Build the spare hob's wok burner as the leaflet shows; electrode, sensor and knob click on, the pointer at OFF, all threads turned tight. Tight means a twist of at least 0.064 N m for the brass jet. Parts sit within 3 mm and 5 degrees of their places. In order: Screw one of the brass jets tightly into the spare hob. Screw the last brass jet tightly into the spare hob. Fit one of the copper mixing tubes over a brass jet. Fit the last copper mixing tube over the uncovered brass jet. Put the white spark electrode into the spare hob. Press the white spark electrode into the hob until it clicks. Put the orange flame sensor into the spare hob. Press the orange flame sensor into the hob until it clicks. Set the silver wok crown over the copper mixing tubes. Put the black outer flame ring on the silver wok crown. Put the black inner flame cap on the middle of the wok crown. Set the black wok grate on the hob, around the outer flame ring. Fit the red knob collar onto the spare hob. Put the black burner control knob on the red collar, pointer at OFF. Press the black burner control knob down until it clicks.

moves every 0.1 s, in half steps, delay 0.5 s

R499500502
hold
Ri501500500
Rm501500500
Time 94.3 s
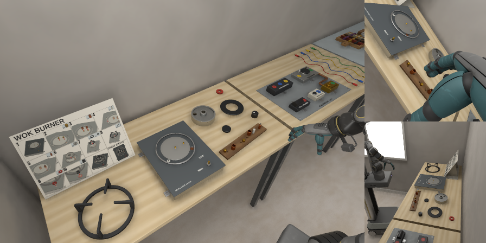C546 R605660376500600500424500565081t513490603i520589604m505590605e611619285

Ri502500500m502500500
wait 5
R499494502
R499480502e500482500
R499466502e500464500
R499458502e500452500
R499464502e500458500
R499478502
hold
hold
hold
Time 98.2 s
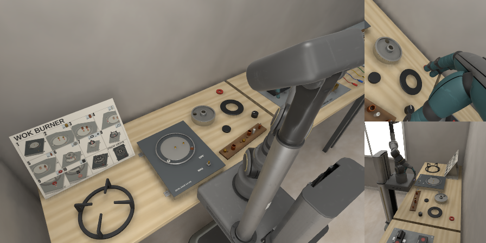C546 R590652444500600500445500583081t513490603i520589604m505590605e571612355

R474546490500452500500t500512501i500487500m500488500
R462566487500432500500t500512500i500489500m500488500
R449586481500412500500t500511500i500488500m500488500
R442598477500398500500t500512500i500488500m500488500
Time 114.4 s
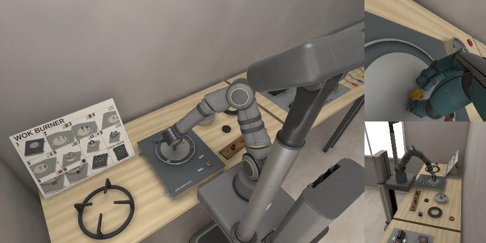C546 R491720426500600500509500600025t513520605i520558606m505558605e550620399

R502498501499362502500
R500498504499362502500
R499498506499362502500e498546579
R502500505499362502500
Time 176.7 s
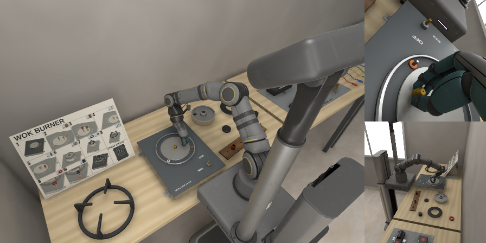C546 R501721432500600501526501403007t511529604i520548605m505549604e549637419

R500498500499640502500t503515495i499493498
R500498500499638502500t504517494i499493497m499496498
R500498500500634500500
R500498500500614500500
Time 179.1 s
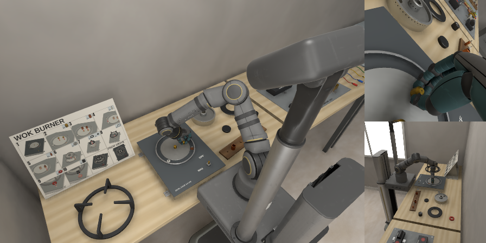C546 R501721432500600500587500549005t513529604i521548605m505546603e548636418

R501498503499598502500
R501498503499564502500
Rt508517494i498491496
hold
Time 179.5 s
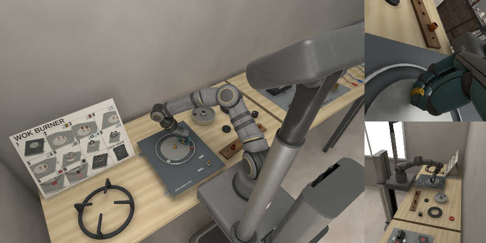C546 R501721432500600500596500471005t513529604i521548605m505546603e545643422

hold
hold
Rt506510497i498495498m500498499
Rt501502500i500499500m500499500
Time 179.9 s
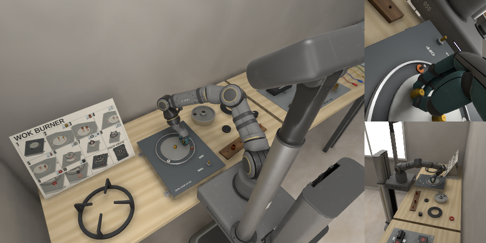C546 R501721432500600500562500421005t509529604i520546605m505546603e550646425

Rt500499500i500501500m500501500
Rt500499500i500502500m500502500
R500498504504494502500t501499500i500502500m500503500
R500498504504486502500t501498500i500503500m500503500
R501498503502466501500t502493500i500509500m500508501
R501500503500446500500t503494500m500508501
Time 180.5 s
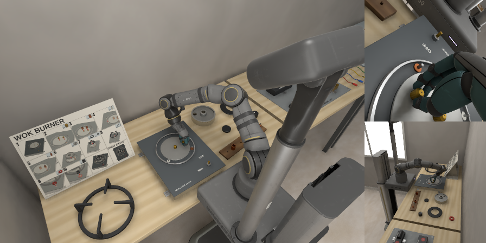C546 R501721432501600499557499418007t508527604i521547605m506547604e551646425

R499500502500414500500t503496500i499507500
R500500500500386500500
R500498500502368501500e484480483
R500498500503360499500t501500500
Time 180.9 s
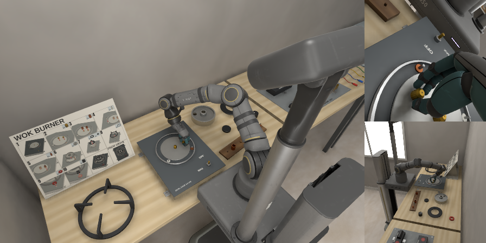C546 R501721432500600501561501421012t509525604i521550605m506550604e551645425

R502498501503360499500
R502498501501358498500
R502498501501360498500
R500500500501358498500e551450480
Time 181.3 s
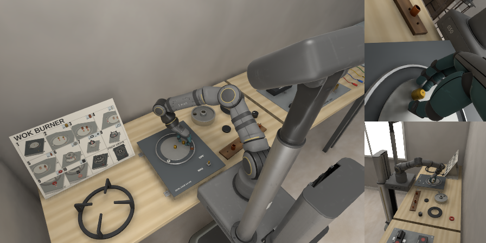C546 R501721433499600501592501461025t512520604i520558605m506557605e547645423

R500500500501360498500
R500500500501362498500m500501500
R502498501501382498500e575460478
R503498499501408498500
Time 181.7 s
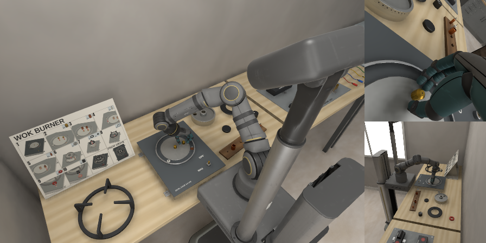C546 R501721433499600501591501541025t512520604i520558605m506558605e548639420

R503500499500444500500
hold
hold
hold
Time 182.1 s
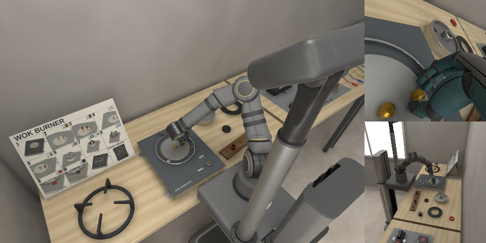C546 R501721433499600501532500595025t512520604i520558605m506558605e557630416

R499498502500500500500
hold
hold
Rt500504500i500496500m500496500
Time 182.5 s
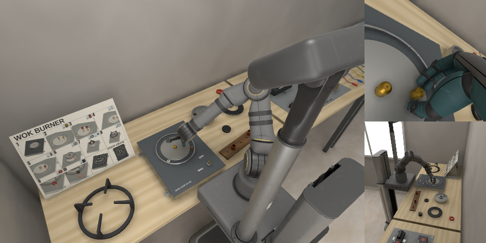C546 R501721432499600501500499600025t512520604i520558605m506558605e566626414

R501500503498500499500
Rt500504500i500496500m500496500
R501502503t500503500i500496500m500496500
Rt500503500i500496500m500496500
Rt500503500i500496500m500496500
R501502498t500504500i500496500m500495500
R500502496500504500500t500499500m500498500
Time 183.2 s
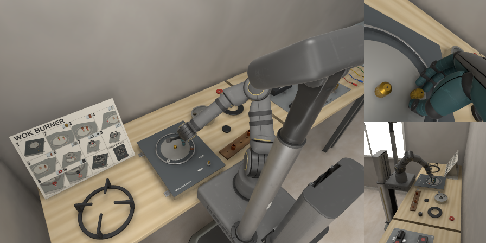C546 R501721433500600500500500600019t512524604i520555605m506555605e566626414

R500502496500524500500t501505498i500499499m500499499
R499502497500552500500t501513495i499495497m499496497
R498502499500588500500t502521491i498491496m499491495e437532521
R496500500500616500500i498490496
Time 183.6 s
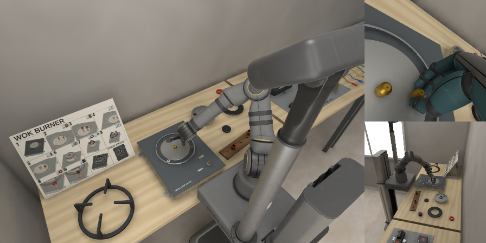C546 R501721433500600500500500600012t513526604i520550605m506551605e566626414

R496500503500634500500t504518493m500491496
R496500503500642500500t506518493m500490495e429558524
R496500503500644500500t508518493i498493497
R497500501498644499500t508519492i498492497m499487494
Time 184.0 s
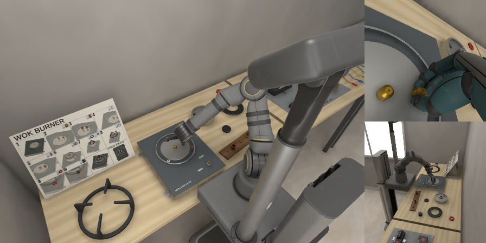C546 R501721432500600500517500599007t512530603i520549604m505549604e563627415

R498500504498644499500
R498500504500644500500
R499500502500644500500
R499500502500640500500t502516493i499497499e524530524
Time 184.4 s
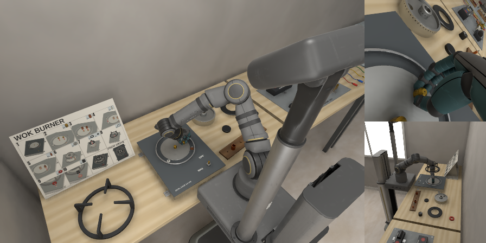C546 R500721433499600500581500559005t509531603i520547604m506551605e550635419

R497500501499622502500t498512495m497484493
R496500500499596502500t498513494i499495498m497486494
R492500498501560503500
R491500500m499485494
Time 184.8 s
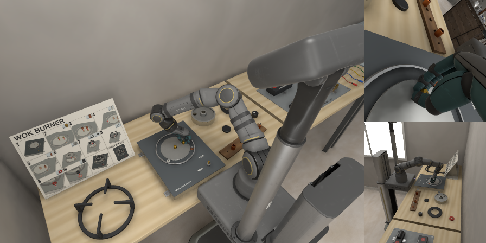C546 R500721434500600500598500479001t516534602i519542602m507552605e545644422

Rm499485494
hold
Rt496509496i498492497
hold
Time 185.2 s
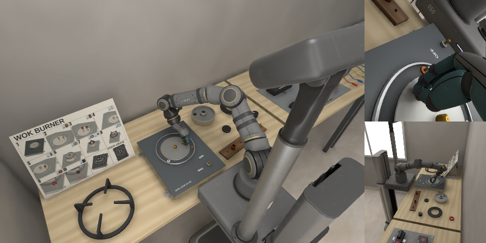C546 R501721434501600500564499423000t519540600i519544604m506552605e549647426

Rt496506497i498492497m500487494
Rt494496501i500499498m500495497
R494500499t493483504i501507500m500503499
R495500496t493479505i501511501m499506500
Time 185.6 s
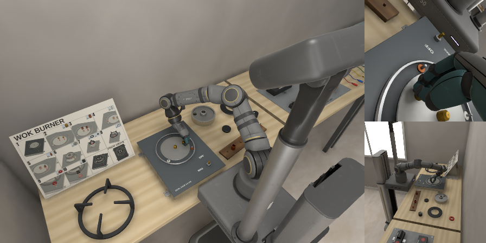C546 R501721434501600500557499418000t520542599i520547605m505552606e551647426

R498498495t492478505i501512502m500506500
R502496496t495486502i500506501m500504500
Rt498496500i500502500
Rt500501500
R502498501
Rm500499500
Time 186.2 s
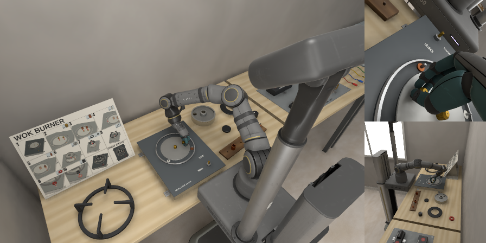C546 R501721433500600500557500418012t516530603i520553605m505555605e551647426

hold
hold
R501500498500494500500
R501502498498486499500
R501500498498466499500
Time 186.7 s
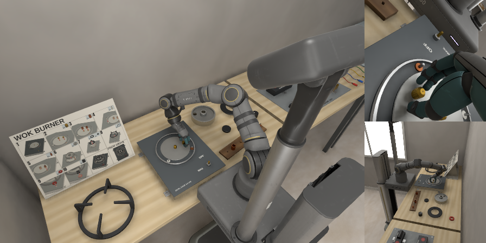C546 R501721433500600500557500418026t512520605i520558605m505559605e551646426

R501500498500446500500
R501500498500412500500
R500500500500386500500
R500498500500368500500
R500498500500362500500
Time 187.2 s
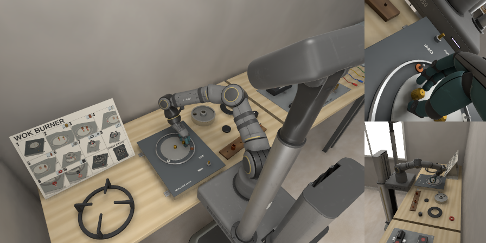C546 R501721433500600500561500421025t512520605i520558605m505558605e551646426

R500498500500360500500
R502498501500358500500e526456481
R502498501500358500500
R502498501500360500500
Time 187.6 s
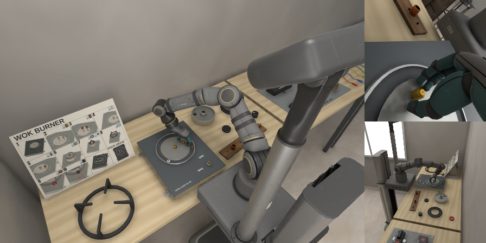C546 R501721432500600500592500461025t512520605i520558605m505558605e547646424

R502500501500360500500e568448479
R500500500500364500500
R503500499500382500500
R503498499500408500500
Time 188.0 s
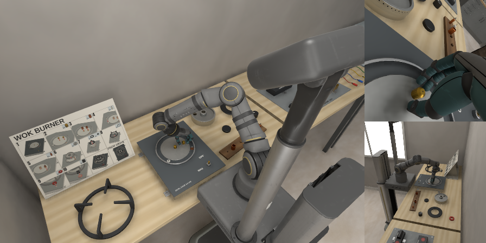C546 R501721432500600500591500541025t512520605i520558605m505558605e547639420

R503498499500444500500e543484489
R500500500500472500500
hold
hold
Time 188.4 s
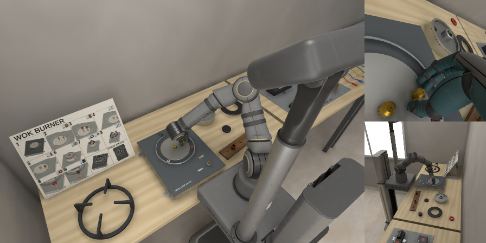C546 R501721433500600500533500594025t512520605i520558605m505558605e557631417

hold
R501498503t500504500i500497500m500497500
Rt500506500i500495500m500495500
R502498505t500506500i500494500m500495500
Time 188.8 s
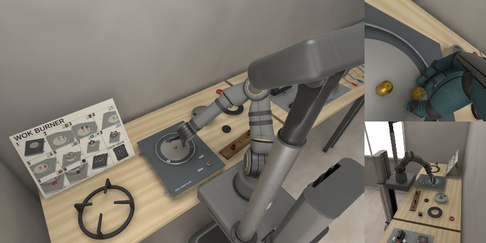C546 R501721432500600500500500600025t512520605i520558605m505558605e566627414

Rt500506500i500494500m500495500
Rt500506500i500494500m500495500
Rt500501500i500494500m500495500
R500502500t500505498i500498499m500499499
R501504498500504500500t501513496i499496498m500497498
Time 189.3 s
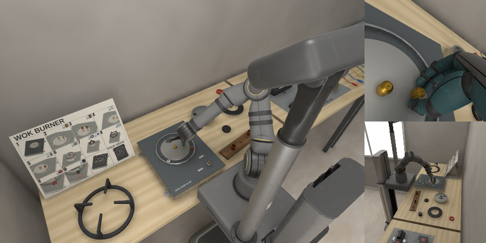C546 R501721432500600500500500600018t513524605i520555606m505554605e566627414

R501504498500524500500t502522491i498492496m499493496
R501502498500550500500t503526489i497489495m499490495
R499502502500588500500t503524489
R499500502500616500500i498487495e425544524
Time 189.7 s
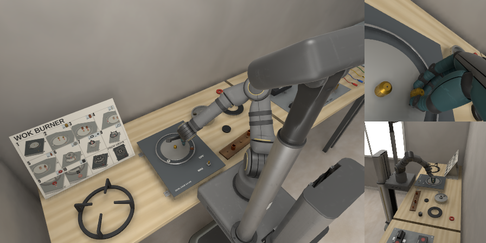C546 R501721433500600500500500600010t513527605i520549606m505549605e566627414

R497500501500634500500i498488495m500490495
R497500501498642499500t507523490i498490496
R497500501498644499500
R497500501500644500500t512522491m499487494e458558522
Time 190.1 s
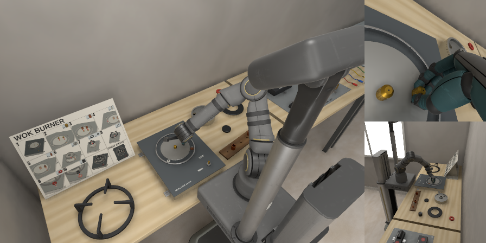C546 R501721432500600500517500599005t512530604i520549605m505548604e563628415

R499500502500642500500t514521491m498486493
R498500504500642500500
R497500505500644500500t516519491i497488495m499485492
R498500508500640500500t511518492i497488496m501493497
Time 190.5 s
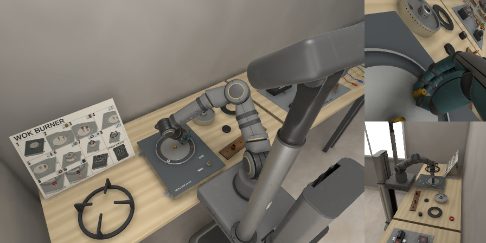C546 R500721432500600500574500567003t506532603i520546604m506550605e551635419

R499500511500622500500
R500500509499596502500
R500500509499560502500t511512496i496489496m501494497
Rt510508498i496491497m500494497
